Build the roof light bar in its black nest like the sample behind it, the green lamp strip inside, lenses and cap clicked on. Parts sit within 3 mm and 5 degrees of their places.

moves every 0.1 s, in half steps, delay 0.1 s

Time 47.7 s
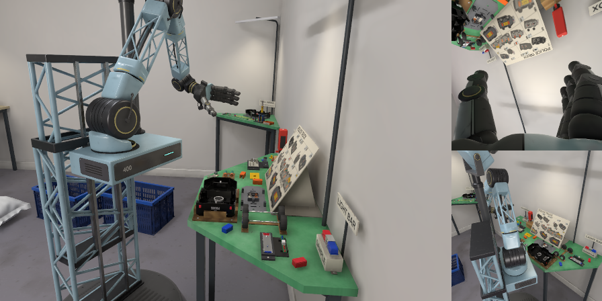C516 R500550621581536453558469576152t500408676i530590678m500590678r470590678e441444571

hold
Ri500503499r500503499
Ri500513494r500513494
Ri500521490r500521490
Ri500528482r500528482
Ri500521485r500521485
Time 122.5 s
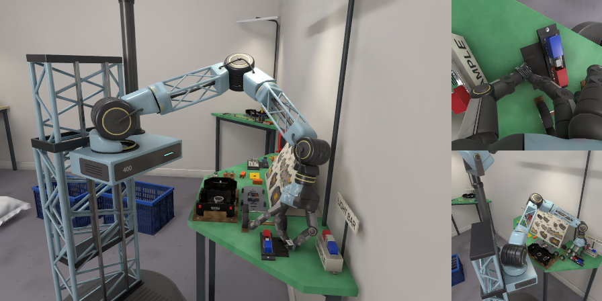C516 R555628459481597482410490542009t500479674i530616664m500511674r470615665e514509559

R501472501t500501501i500492505m500502502r500492505
R501470501t500498502i500512490m500505504r500513490e493490507
R501472501t500501502m500502504
R501482501t500502501m500499502
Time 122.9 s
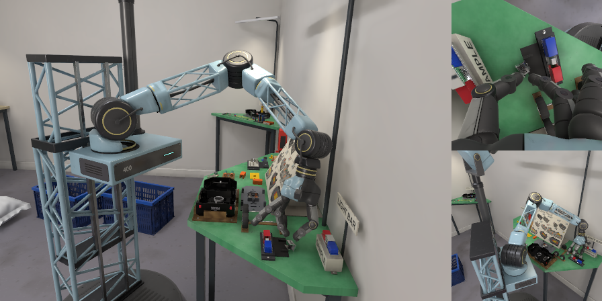C516 R555622459481597482410490542011t500480675i530615665m500514677r470615665e513506560

R501492501t500504500m500496500
Rt500505500m500494500
R500500500m500495500
Rt500504500m500495500
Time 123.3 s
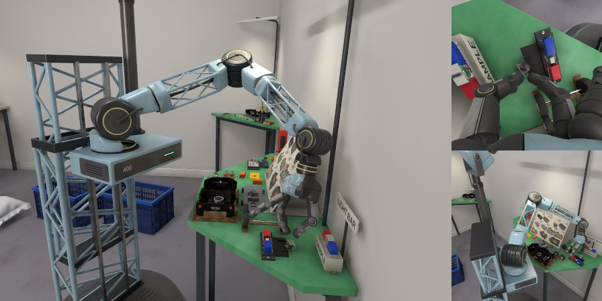C516 R555621460481597482410490542004t500483676i530624657m500510678r470624657e512505560

R497496500t500499500m500505500
R490482501504496501500t500495500m500510500
R479468504513492501500t500491500m500514500
R460460503527482501500t500489500m500513500
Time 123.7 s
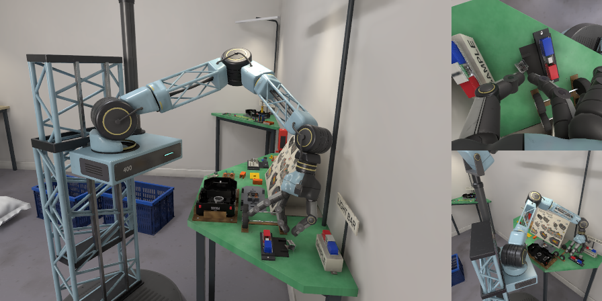C516 R554619460481597484409489540008t500483676i530624657m500514678r470624657e512504560

R455462500540474503500t500489500m500511500e494422424
R467474490548468503500e514460409
R489490483551466500500e532498402
R500500477552466495500t500498500e535504385
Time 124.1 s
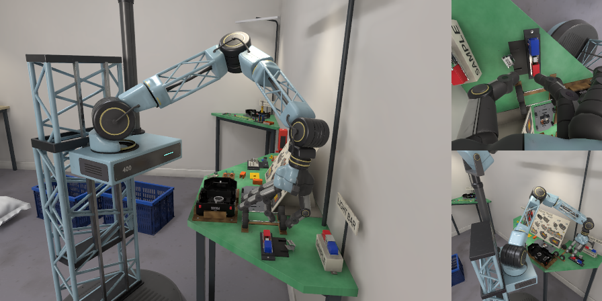C516 R546613460480598507404479518031t500472676i530624657m500526678r470625657e511491547

R503500475554466491500e528496367
R508502472552468490500
R527512470551472488500
R541524467545474488500
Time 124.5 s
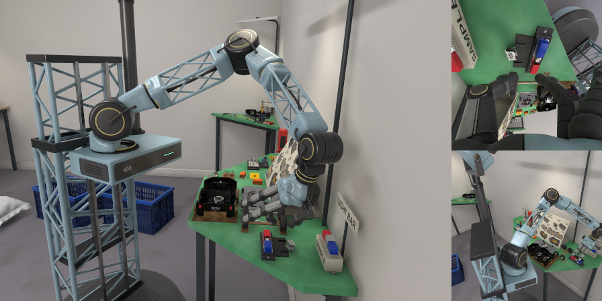C516 R548613456479591537402483487033t500471676i530624657m500527678r470625657e517491523

R542534471534482489500
R532538481523490491500
R520530494511496494500
R508518497
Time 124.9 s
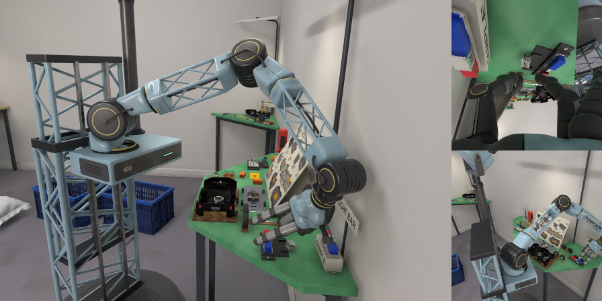C516 R555620452479582553404493473033t500471676i530624657m500527678r470625657e521500501

R503506500501500499500
hold
hold
R500500500
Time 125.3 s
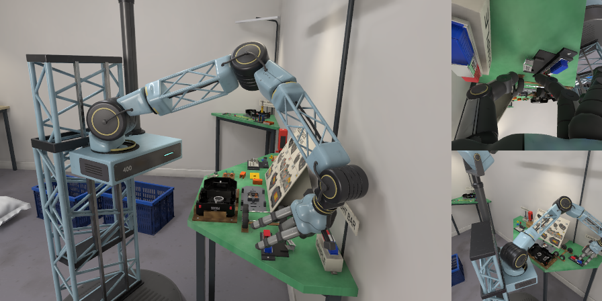C516 R556621451479582554404493472033t500471676i530624657m500527678r470625657e522502499

hold
hold
R493508504499498501500t500501500m500498500
R487516510t500504499i500498502m500493498r500499501e504508518
R489524511t500501500i500501500m500499500r500500499
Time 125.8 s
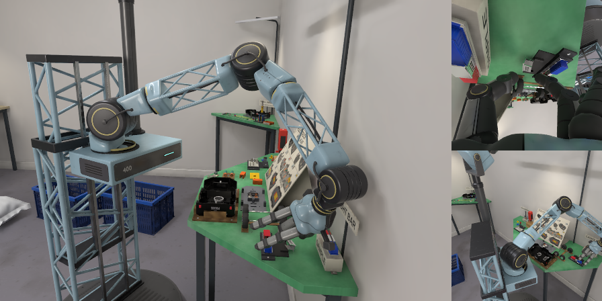C516 R555622452478582553404493472032t500471676i530624657m500526678r470625657e522503499

R494526509
R497528506r500501499
R497526506
R497520506
